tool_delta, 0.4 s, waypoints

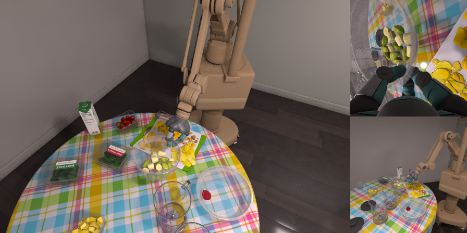R -14 692 517, -34 75 -56, 47 65 59, 1, tips 0 -16 118, 7 4 118, -8 5 119. Camera 876, 0 71 70, 100 0 0

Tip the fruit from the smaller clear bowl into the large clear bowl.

R455505450497487502499t500514488i483491483m518490482
